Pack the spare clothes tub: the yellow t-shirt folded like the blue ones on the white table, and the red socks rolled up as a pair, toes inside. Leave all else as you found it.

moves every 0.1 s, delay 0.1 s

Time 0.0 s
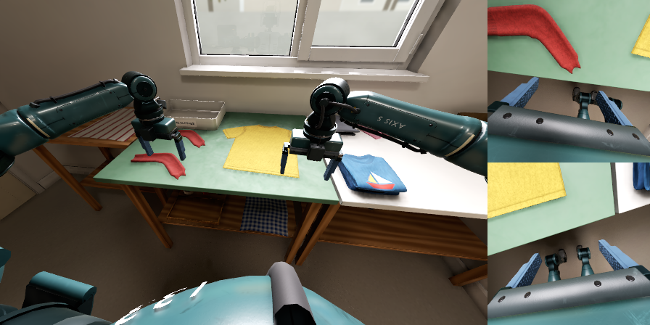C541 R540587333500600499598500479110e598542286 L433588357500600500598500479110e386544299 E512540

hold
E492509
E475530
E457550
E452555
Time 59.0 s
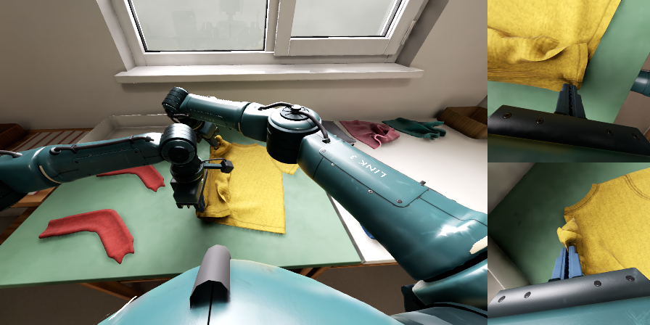C543 R469596374525588540585500448004e519545312 L467605312500600500498500400002e395552290 E492543

R512500500499501501500 L503497500
R516500500499501501500 L504497500500501501500
R517501498499501501500 L505497500
R520501498498502501500 L506497500499501500500
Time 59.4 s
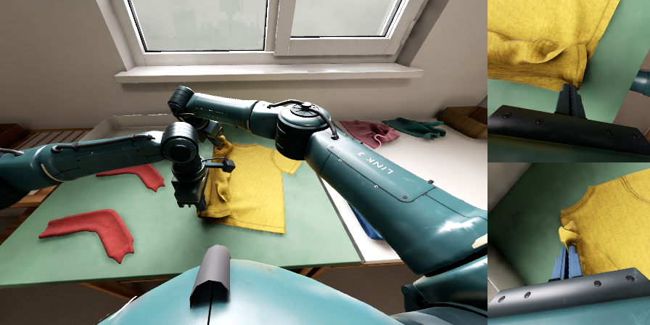C543 R473596374524589539585500447004e524544314 L469604312500600500496500400002e396552290 E492543

R521502498498502501500 L507498500499502500500
R520503498498502501500 L507499500500502500500
R520504498498503501500 L507500500500502500500
R519505498498503501500 L508501500500502500500
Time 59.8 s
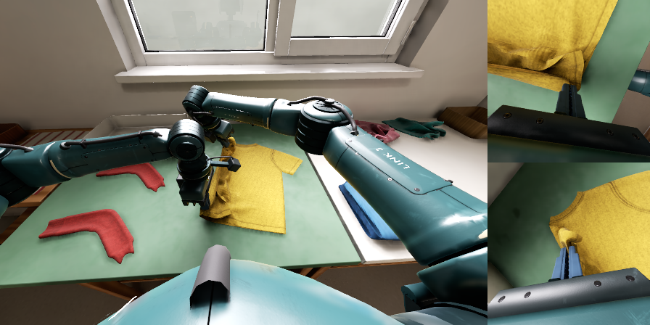C543 R483597373524590535583500444004e537545318 L472603312500600500494500400002e400552293 E492543

R518508498498502502500 L508503500500502500500
R516511498498502502500 L508505500500502500500
R514513498499502501500 L508506499500502500500
R512514498499502501500 L508507499500502500500
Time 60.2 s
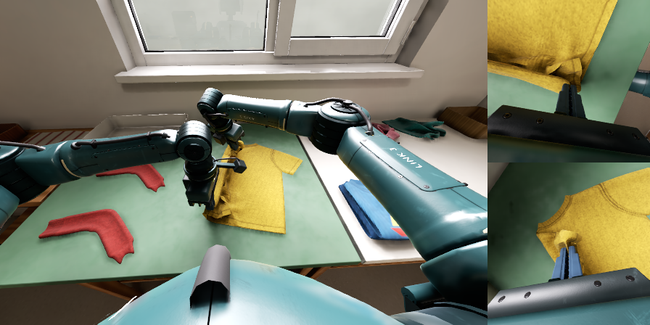C543 R490600372523592532581501442004e543546319 L475604312500600500491500400002e402552294 E492543

R510513498499502501500 L507507500500502500500
R509512499 L506507500
R506511499499501500500 L505506500500501500500
L503503500
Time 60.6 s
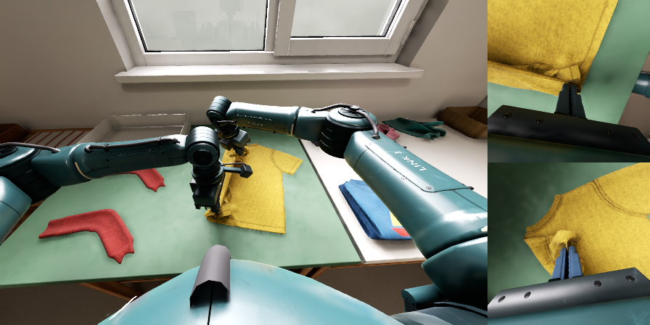C543 R494606371522592531580501440004e548549320 L478607312500600500489500401002e405554295 E492543

R501502500
hold
hold
R500502500 L500503500
R500505500 L500505500
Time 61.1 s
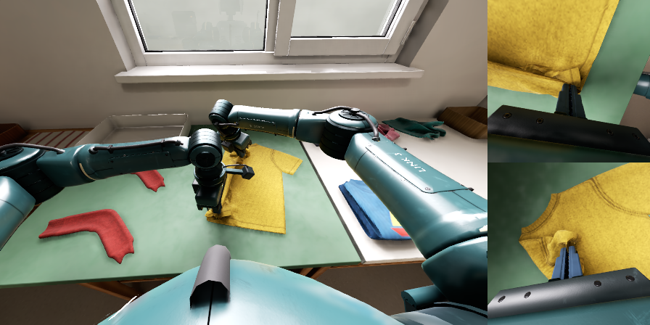C543 R495607371523593530580500439004e549550320 L479608312500600500488500401002e405554295 E492543

R501506500499500500500 L500506499
R501505500 L500505499
R501504500 L500504500
R501503500
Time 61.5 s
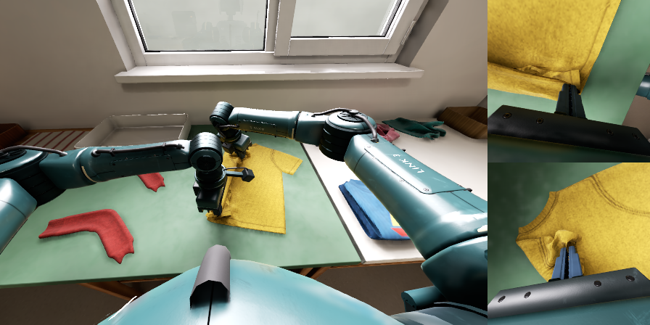C543 R495609371523593529580500439004e549551319 L479610312500600500488500401002e405556295 E492543

R501502500 L500501499
R501501499500501500504 L500501499501500499506
R502501499 L500501498
R502500499500500500507 L500500498500500500505
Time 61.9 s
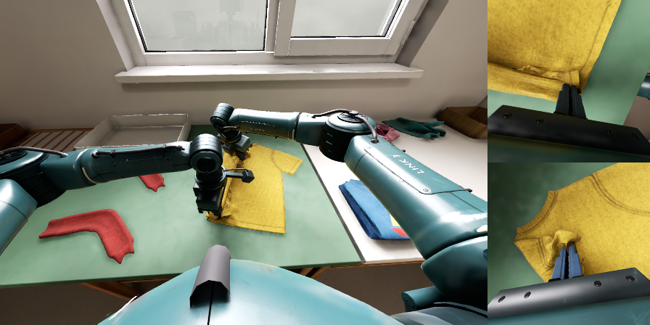C543 R496610371523593529579500439005e549551319 L479610312500600501488501401007e405556295 E492543

R503500498 L500500498
R503500498500500500507 L500500498500500500507
R502500498 L499500498
R502500498500500500506 L500500498500500500505
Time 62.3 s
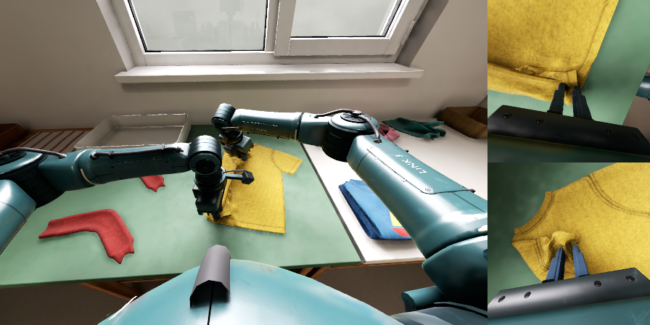C543 R497610370523593529579500439019e551551320 L479610311500600500488500401019e405556295 E492543

R503500498 L500500498
R503500498500500500504 L500500498500500500504
hold
R501500499 L500500499
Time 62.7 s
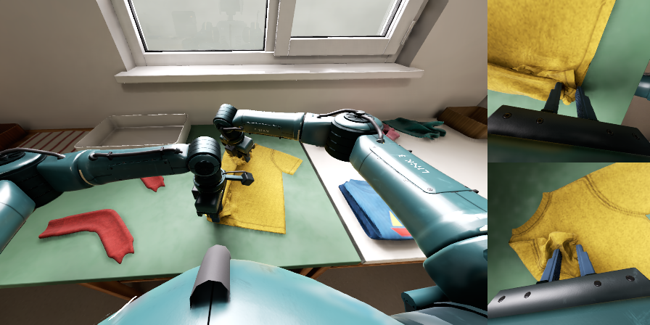C543 R498610369523593529579500439029e552551320 L479610310500600501488501401028e405556295 E492543

R501499499 L500499499
R501497499500500500503 L500498500
R501494500 L500495500
R501491500 L500492500500500500503
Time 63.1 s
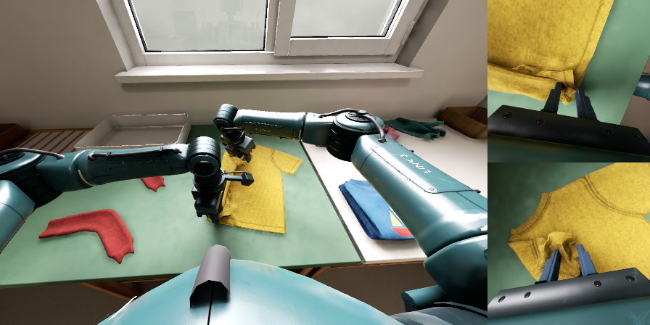C543 R498610369523593529579500439032e553551320 L479610310500600501488501401028e405556295 E492543

R500488500 L500489500
R500485500 L500487500
R500483500 L501484500
R501481499 L503481500
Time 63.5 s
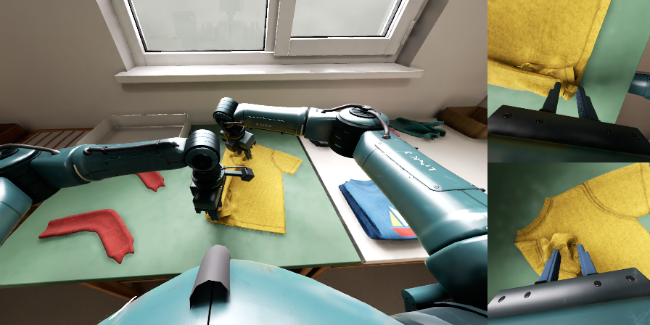C543 R498605369522593529579500439032e553548320 L479606310500600501488501401031e404554295 E492543

R501477499 L503479500
R500476500 L503478500
R499485500 L502486500
L501495500
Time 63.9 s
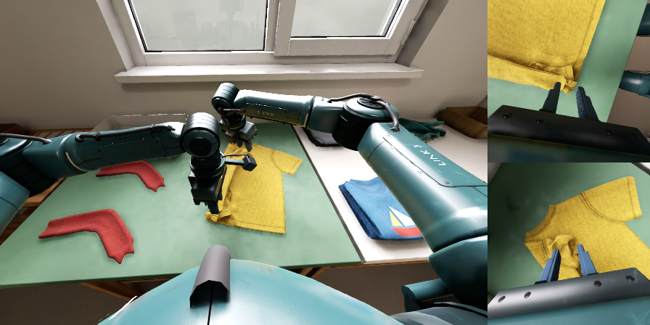C543 R499595369522593529579500439032e554544320 L480597310500600501488501401031e406550296 E492543

hold
R500500500
R501500500500499500497
R505503499498494501500
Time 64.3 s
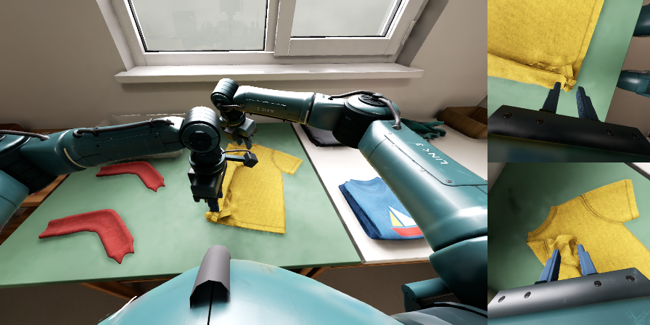C543 R499594368523593529579500439032e554543320 L480595310500600501488501401031e406549296 E492543

R509506499496489502500
R511508499496487502500
R510509499496487502497
R508509499495486502500
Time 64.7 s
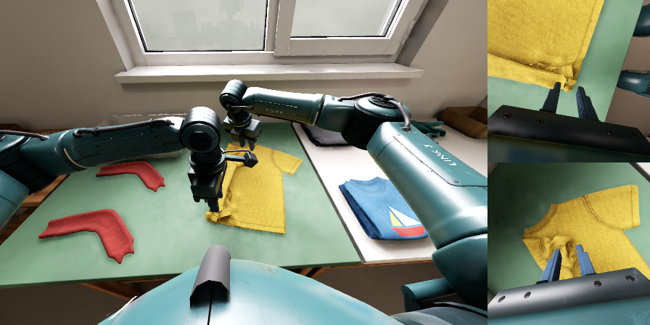C543 R502596368517595528587499450029e560544320 L480595310500600501488501401031e406549296 E492543

R507509499495486502500
R505510499495486502500
R504510500496487502500
R502511501497490502500
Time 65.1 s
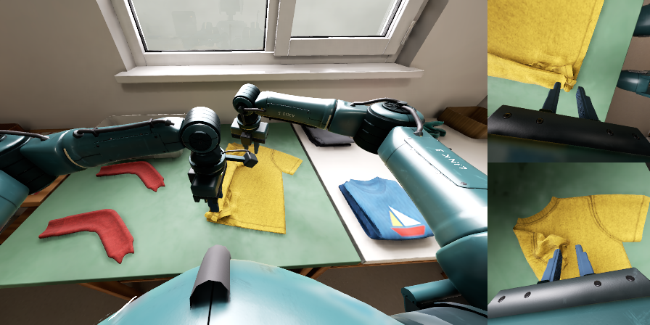C543 R505600368508597523595499470027e566546319 L480595310500600501488501401031e406549296 E492543

R500512501498494501500
R500513503499497500500
R499513505
R499511506
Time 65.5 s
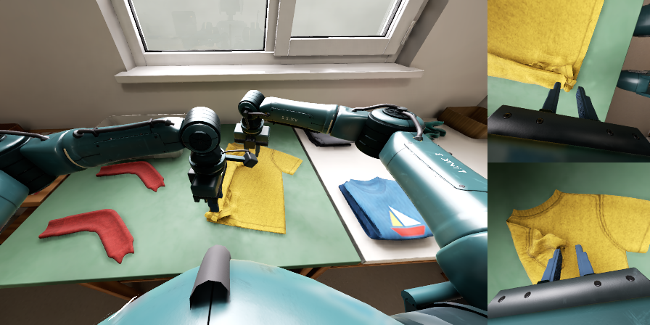C543 R505605368504598521598500480027e567549318 L480595310500600501488501401031e406549296 E492543

R499509506
R499508506
R499506505
R499503503
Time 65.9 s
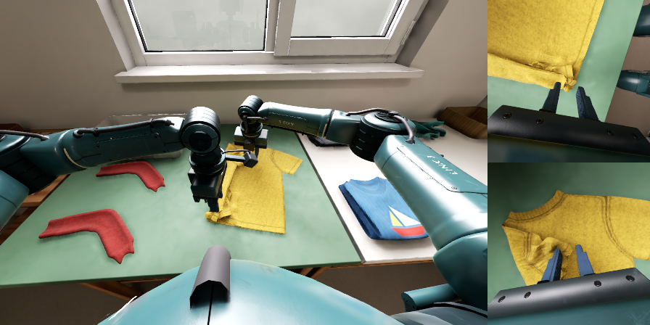C543 R505610371504598521598500480027e565551319 L480595310500600501488501401031e406549296 E492543

R500501501
hold
R500500500500500500497
R500500501
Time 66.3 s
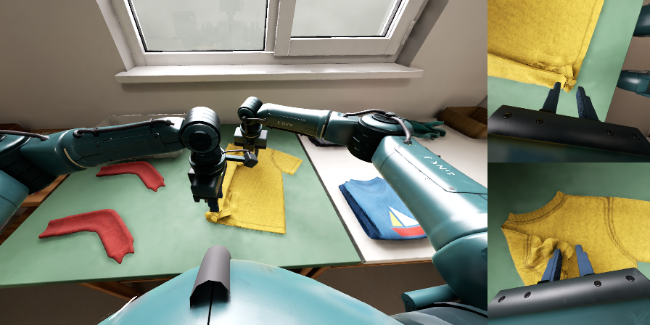C543 R505611372504598521598500480027e565551319 L480595310500600501488501401031e406549296 E492543

R500500501500500500493
hold
hold
hold
R500500500500500500491
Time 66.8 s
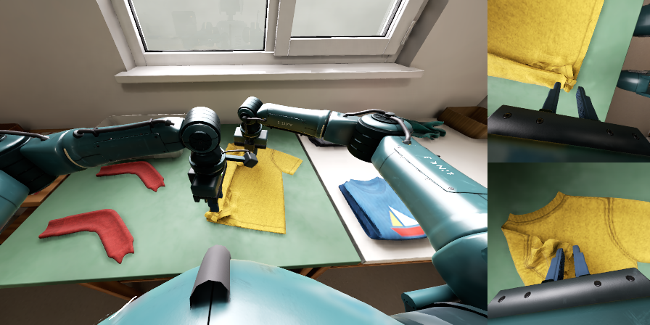C543 R505611372504598521598500480017e565551319 L480595310500600501488501401031e406549296 E492543

hold
hold
hold
R500500500500500500497
hold
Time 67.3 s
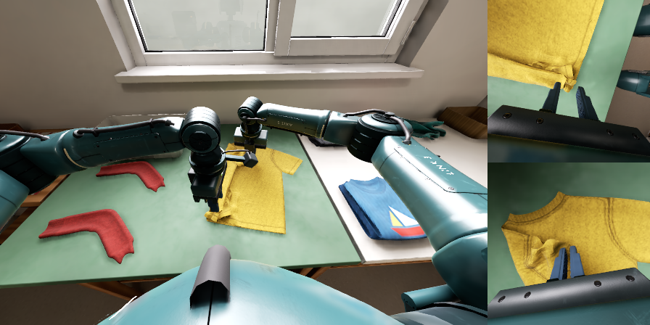C543 R505611372504598521598500480007e565551319 L480595310500600501488501401031e406549296 E492543

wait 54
R501499501
R503498501
R506497502
R507497502
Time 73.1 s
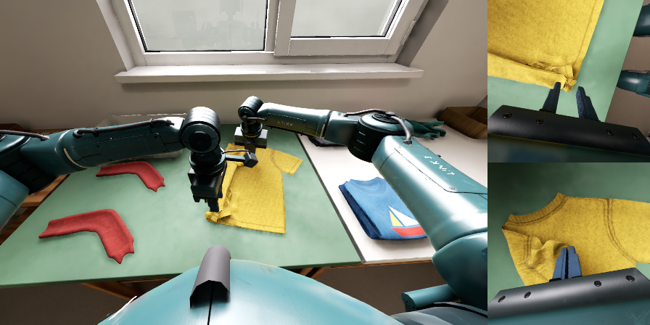C543 R505610372504598521598500480002e565551319 L480595310500600501488501401031e406549296 E492543

R507497502
R507499502
R507500502
R506501502
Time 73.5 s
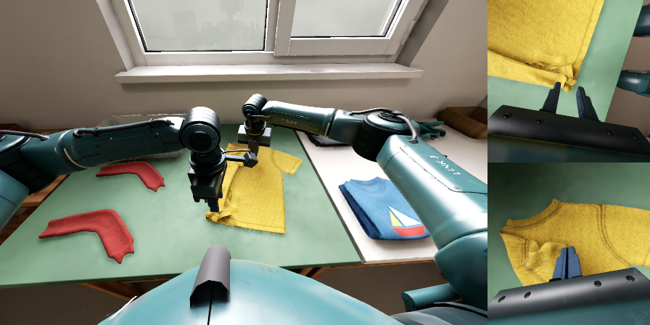C543 R508609373504598521598500480002e567551318 L480595310500600501488501401031e406549296 E492543

R506502501
R507502501
R507503501
R504502501
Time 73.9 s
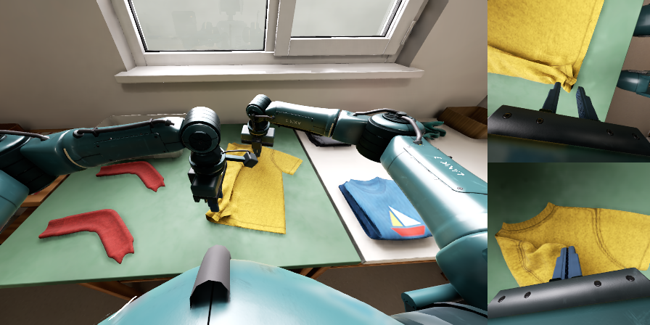C543 R511610374504598521598500480002e569551318 L480595310500600501488501401031e406549296 E492543

hold
hold
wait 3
R500500500500500500506 L500500500499497500500
R501500500499500500508 L500499500499494500500
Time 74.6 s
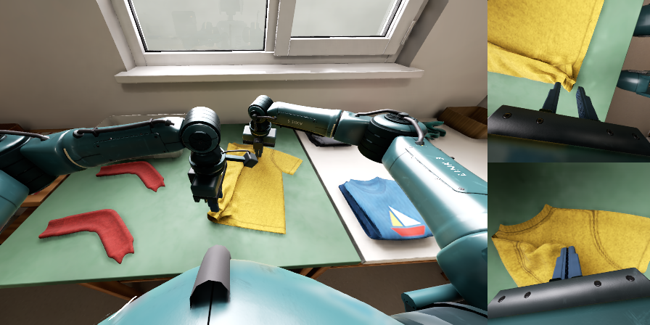C543 R512610374504598521598500480002e570551318 L480595310500600501488501401031e406549296 E492543

L501498500500492500500
R501499500500500500503 L502498500500492500500
L502498500500493500500e502495501
R501499500500500500503e500503500 L503498500500492501500
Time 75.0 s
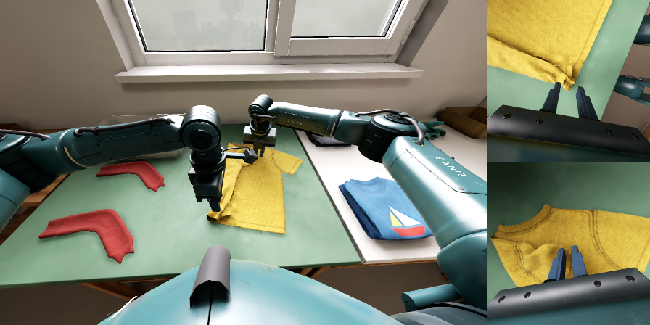C543 R512610374504598520598500480013e570551318 L480595310500600500499500400031e406549296 E492543

R502498500 L504498500500490500500
R502494500 L505498500500488500500
R502488499 L507496499500486500500
R502485499500500500504 L510496498500485500497
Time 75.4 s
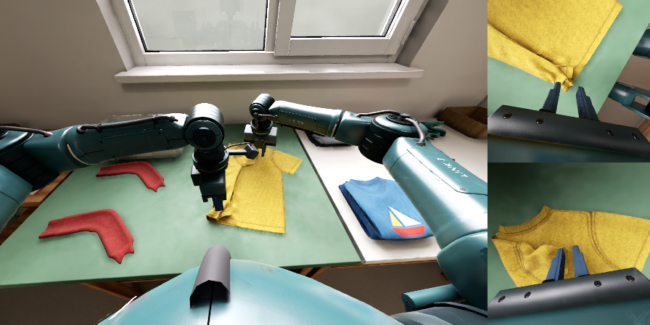C543 R513608374504598520598500480016e571551317 L482594309500600500516500401031e409547298 E492543

R502484500 L511497497500485500500
R502485499 L512498497500485500500
R504488499500498500500 L514499496500484501500
R507492499500495500504 L517501496500483501500
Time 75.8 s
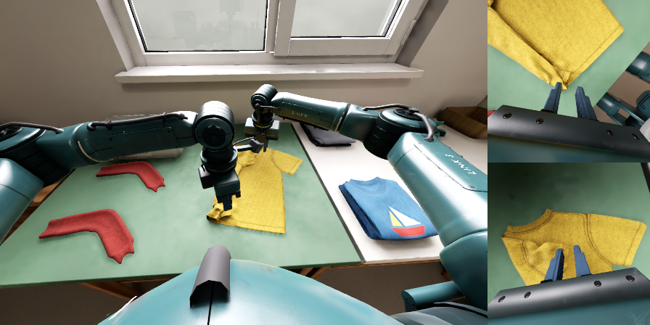C543 R514602374504598520598500480020e572548317 L487593308500600500536500407028e412547299 E492543

R512494498499494500500 L521502495501483501500
R515494497499494501500 L523502494501483501500
R518494497499494501500 L525502494501483501500
R520494497499494501504 L527503494501483500500
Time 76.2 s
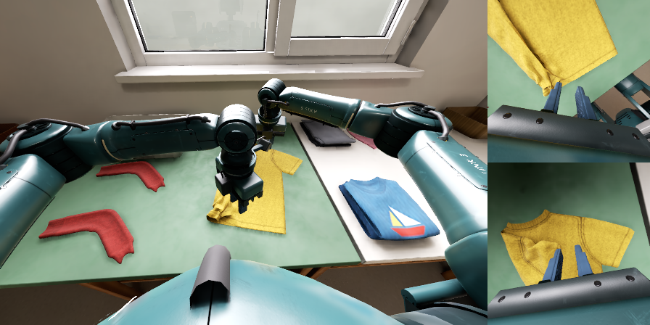C543 R519599373502598520599501488024e577547316 L495593306498600501558502419028e421547302 E492543

R522494496499494501500 L528504494501483500500e526498504
R524495496499494501500 L527504493501483501500e528497504
R524497496499494500500 L525505493501483501500
R523499496499493500500 L523505494501483501500
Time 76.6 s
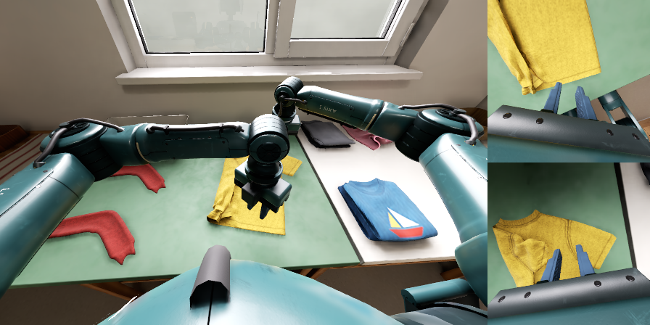C543 R528597371498598519600502497028e586547313 L507595304497600502577503436028e433547304 E492543

R522496497500493501500 L520503495501483500500
R521499497499494501503 L517505495501484500500
R519502498499495501500 L514507497500486501500
R517504498500496501500 L511508498500489501500
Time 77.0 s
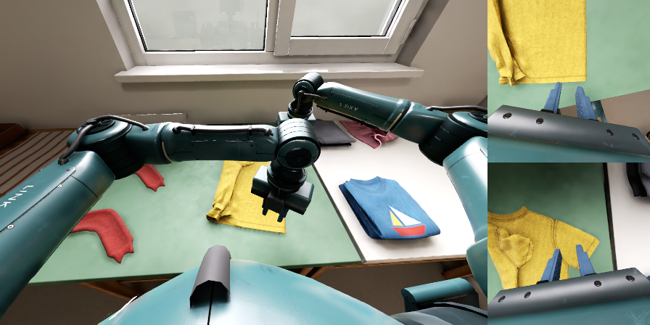C543 R538595370495598517600503507031e594546308 L516596301496600502591505458028e443547304 E492543

R517507498500496501500 L510509498500490500500
R517511498500496501500 L509511497500490500500
R517515498500496501500 L508512498500490501500
R517517498499496501500 L507513498501491501500
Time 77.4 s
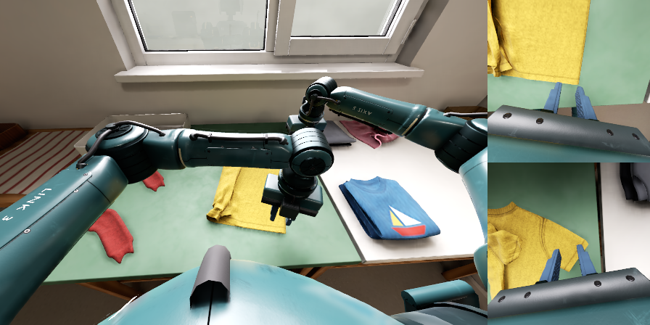C543 R545598369493598517599505513031e600548304 L520600300494600501596506473028e448549303 E492543

R516519498499496501500 L505514499501491500500
R514518499500497501500 L504514499500491500500
R509512499500498500500 L502508499
L501502500500498500500
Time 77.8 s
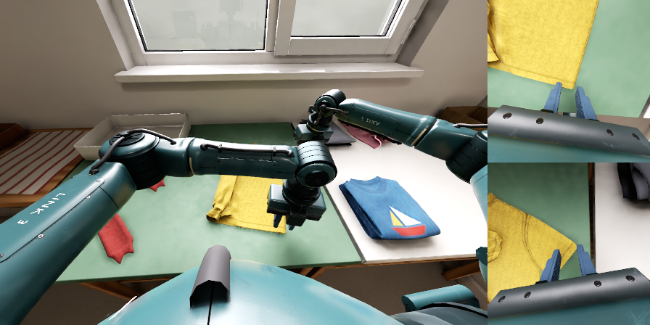C543 R552606368490598515598507519031e604551300 L523606299493600501599507487028e451552303 E492543

R500500500
hold
L500501500
R499502500 L499502500
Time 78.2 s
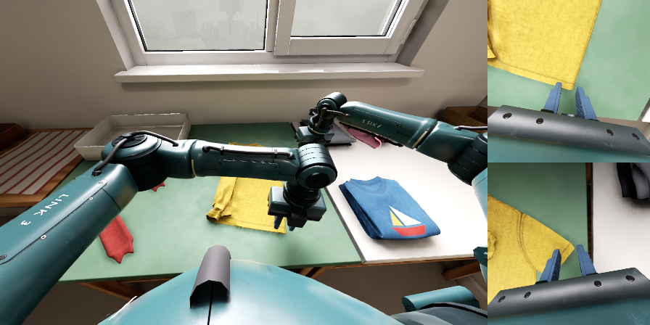C543 R553607368490598515598507520031e604551300 L523607299493600501599507489028e451552303 E492543

R499504499 L499504500
R499506499 L500505500500501500500
R499506499 L500505500
R499506499 L500504500
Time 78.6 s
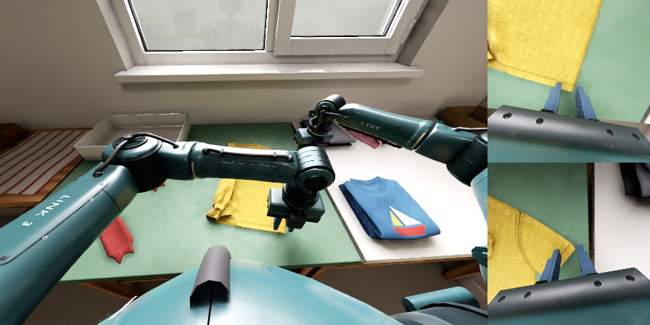C543 R552609368490598515598507520031e604551300 L523608299493600501599507488028e451553303 E492543

R499505499 L499505501
R499505499 L499505501
R500504499 L500504500
R500503499
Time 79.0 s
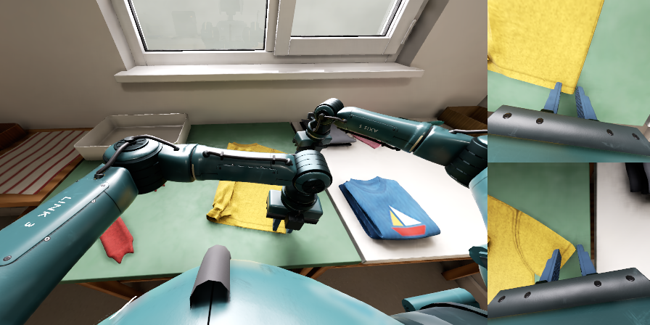C543 R552611367490598515598507520031e604552300 L523610300493600501599507488028e451554303 E492543

hold
R500500500
hold
R500500500 L500500500
R500501500 L500501500
R500503501 L500502500
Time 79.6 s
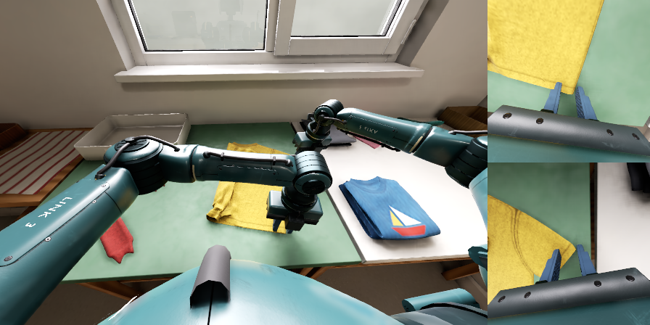C543 R552611367490598515598507520031e604553300 L523611299493600501599507488028e451555302 E492543

R500503501 L499503500
R499503500 L499503500
R499503500 L500503500
R499503500500500501500 L500503501
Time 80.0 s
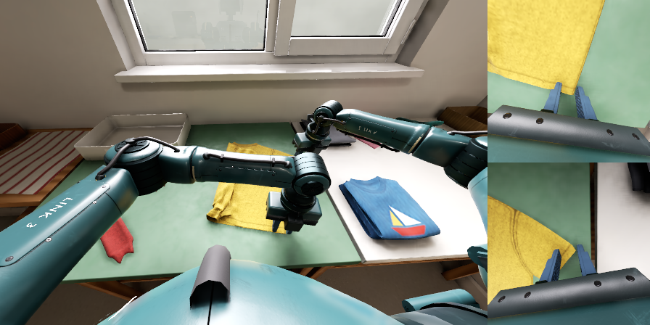C543 R552612367490598516598506520031e604553300 L523612300493600501599507488027e451555303 E492543

hold
R499503500500500500495 L500503501500500500494
R498504500 L499503501
R496503499500500501492 L498503501500500500490
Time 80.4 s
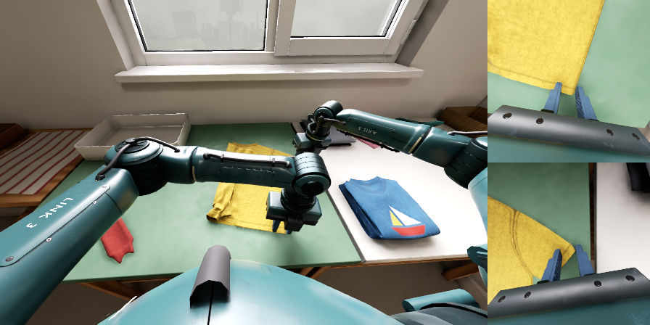C543 R552612367491598516598506519027e604553300 L523612300493600501599507488024e451555303 E492543

R496503499 L498502501
R498503500500500500497 L499502500500500500497
R497503500 L498502501
R498503499499500500496 L498502501500500500495
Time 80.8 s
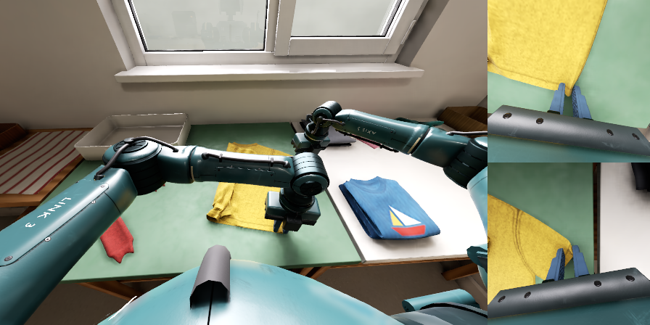C543 R551612367490598516598507519016e604553300 L522612300493600501599507488015e450555303 E492543

R497503499 L497502501
R498503500500500500496 L498503501500500500497
R497503499 L497503501
R498503499500500500497 L498502500500500500497
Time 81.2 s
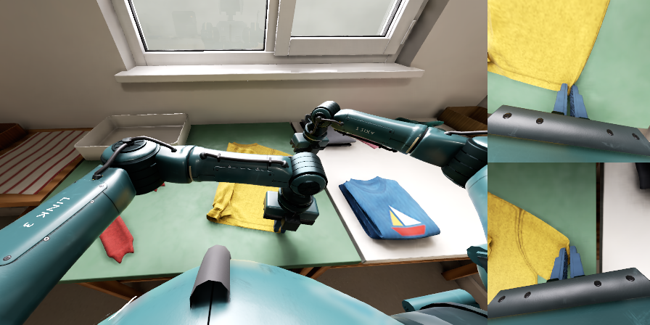C543 R550612367490598516598507519007e604553301 L521612300493600501599507488007e450555303 E492543

L497502500
R498503500 L497502501
R497503499 L497503501
L497503501
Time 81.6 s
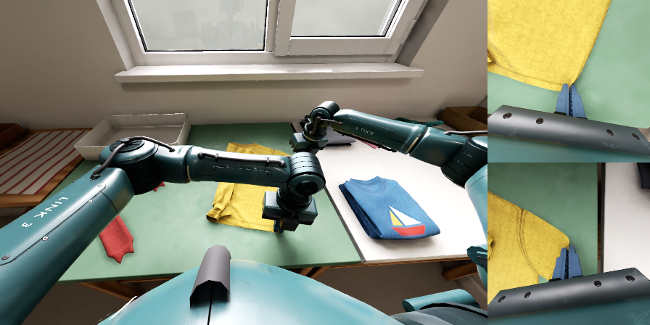C543 R549612367490598516598507519003e603553301 L520612300493600501599507488003e449555303 E492543

L497502501
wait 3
L498503500
hold
hold
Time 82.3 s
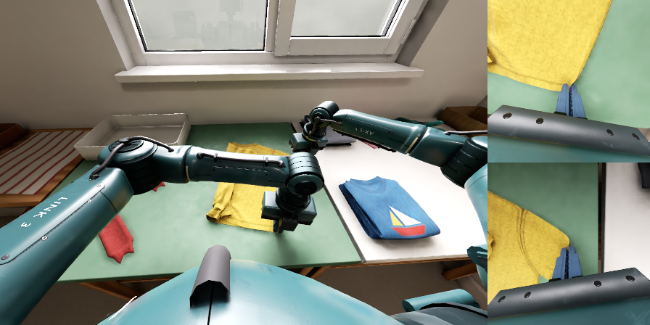C543 R549612367490598516598507519003e603553301 L520612300494600501599506488003e448555303 E492543

R495499500500500499500 L498501501499500499500
R491494501501501498500 L497499501499500498500
R489489501502501497500 L496497500499500496500
R490486501502502497500 L497495500500500495500
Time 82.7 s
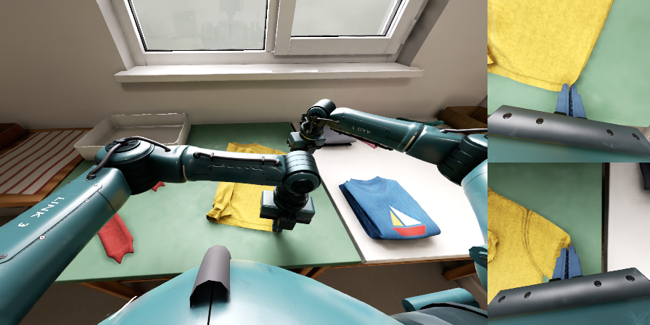C543 R547610367492598517598505519003e602553302 L519611300496600500599504488003e447555303 E492543

R488485502502502496500 L497495500500500495500
R487485502502502496500 L496495500499499495500
R485485502503502496500 L496494500499499495500
R484485502503502495500 L496494500499500494500
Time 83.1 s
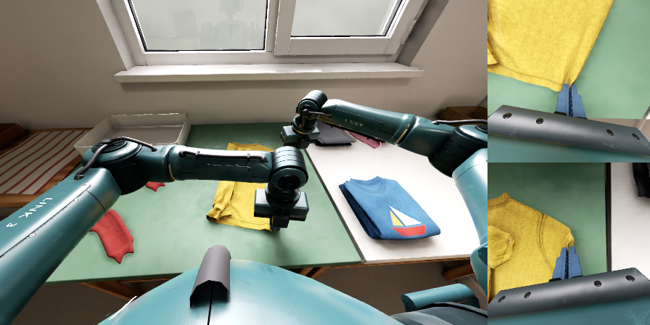C543 R541604367498598521599499516003e598550305 L518609300504600500599496489003e441556303 E492543

R482484502503502495500 L495494501499500494500
R481484502503502495500 L494495501499500493500
R480484502504503494500 L494495500499500492500
R478483502505503494500 L493495500499500492500
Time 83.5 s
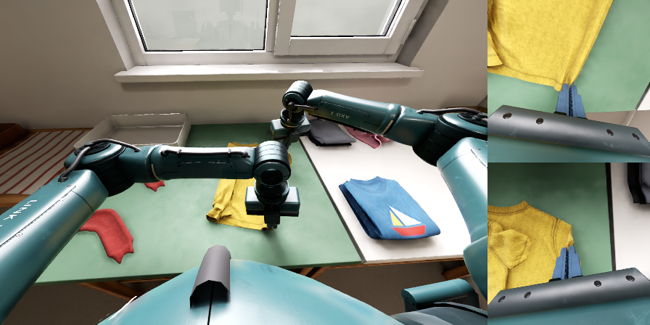C543 R534597368506597525599490513003e592547310 L515606300514599498598486489003e434557303 E492543

R476482503505503494500 L492495501499500492500
R476484503504503494500 L491495501499500492500
R475488503505503494500 L490496501499500492500
R474492502505502494500 L491498501499500491500
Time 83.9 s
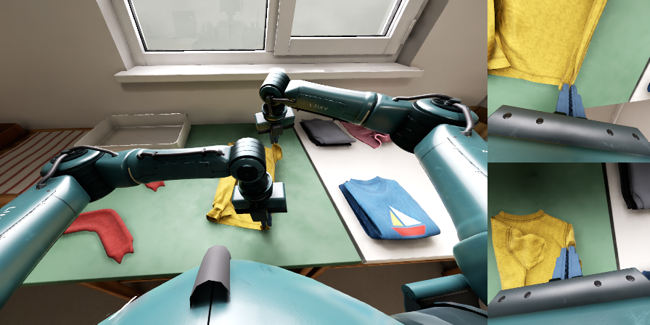C543 R523590370517593532598480507003e581543315 L512604301526597497596474489003e424560301 E492543

R474497503505502494500 L492500501499500491500
R473503503504502494500 L492501501499500491500
R473507503504502494500 L492502501499500491500
R474509503504501495500 L492503500499500491500
